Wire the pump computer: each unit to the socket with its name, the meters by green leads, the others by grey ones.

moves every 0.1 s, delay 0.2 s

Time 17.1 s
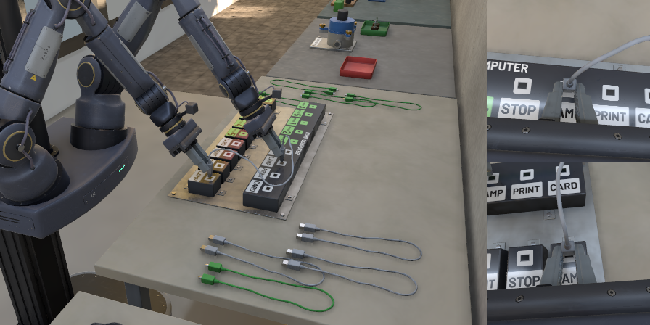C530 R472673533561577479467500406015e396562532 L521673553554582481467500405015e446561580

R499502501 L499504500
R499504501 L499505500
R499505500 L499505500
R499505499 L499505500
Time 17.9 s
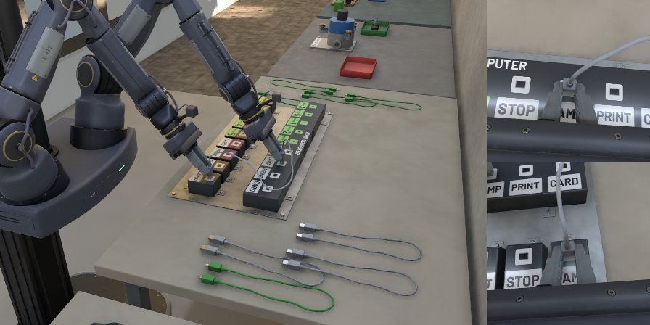C530 R472675534561576479467500406015e397564535 L521676553554582481468500405015e447563577

R499509499 L499509499
R499510499 L499511499
R500512499 L499513499
R500514499 L499515499
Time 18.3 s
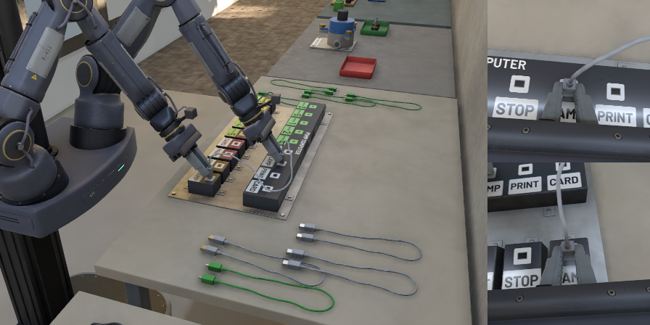C530 R472677534562575478467500406015e396565538 L521677553555581481468500405015e448564574

R500516499 L499513499e506507492
R500515499 L499516499e507509490
R501501499500500500500 L501501499500500500500
R500501499501499502500 L500501499501500502500
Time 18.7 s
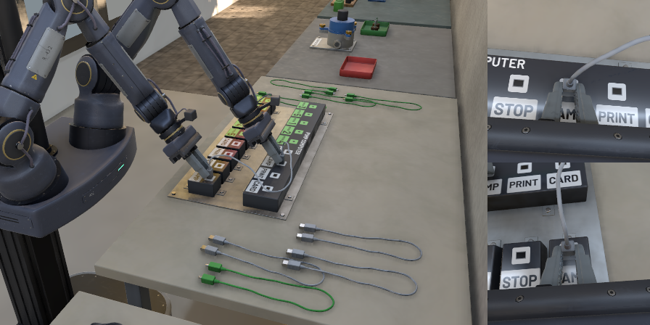C530 R472678534563575478467500406015e396567540 L521678553556581481468500405015e448565571

hold
hold
hold
hold
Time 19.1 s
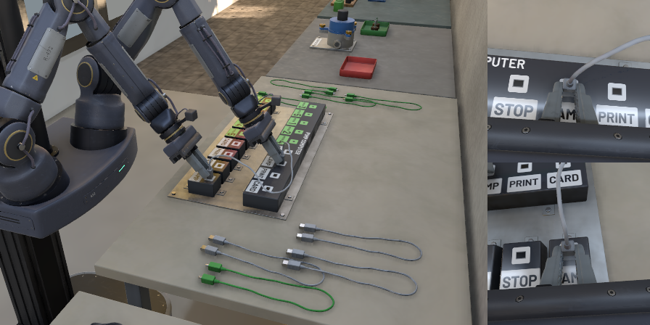C530 R472678534562576479467500405015e396566539 L521678553555581481468500405015e448564573

hold
hold
R499499499500500500500 L499499499
hold
hold
